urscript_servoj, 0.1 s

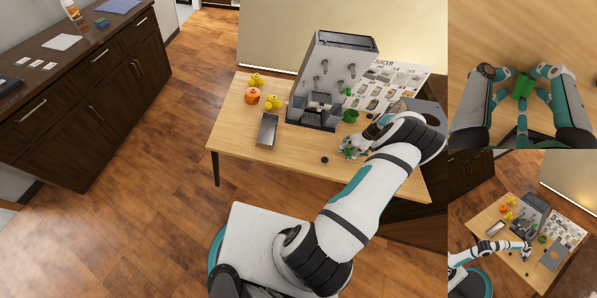R joints 29 64 62 0 54 -96, 661 -329 15, 0 0 -100, 39 92 0, 58, tips 0 -37 147, 35 -12 147, 22 30 146, -22 30 147, -35 -11 146. Torso joints 604. Base. Head 16 58. Camera 9 204 816, 51 15 -85, 28 -96 0
servoj([0.5023, 1.1114, 1.0839, 0.0036, 0.9471, -1.6726])
rq_move(162)
set_thumb([0.000, -0.037, 0.147])
set_index([0.035, -0.012, 0.147])
set_middle([0.022, 0.030, 0.146])
set_ring([-0.022, 0.030, 0.147])
set_little([-0.035, -0.011, 0.146])
set_torso([0.604])
set_base([0.000, 0.000, 0.0000])
set_head([0.2800, 1.0132])

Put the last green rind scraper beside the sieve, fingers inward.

rq_move(180)
set_thumb([0.000, -0.029, 0.147])
set_index([0.028, -0.010, 0.147])
set_middle([0.018, 0.025, 0.146])
set_ring([-0.018, 0.024, 0.147])
set_little([-0.029, -0.009, 0.146])
set_base([0.000, 0.000, 0.0001])
